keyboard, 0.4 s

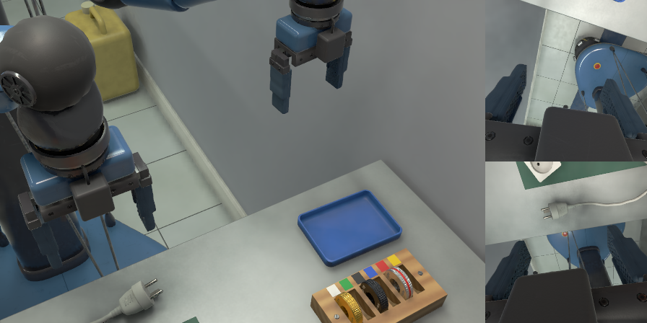R -158 485 367, 0 100 0, -88 0 -47, 94. L 92 509 646, 0 100 0, -83 0 -56, 91. Camera 671, 0 71 70, 100 1 0

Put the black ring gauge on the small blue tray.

L> d22 f21 s81 q25 x23
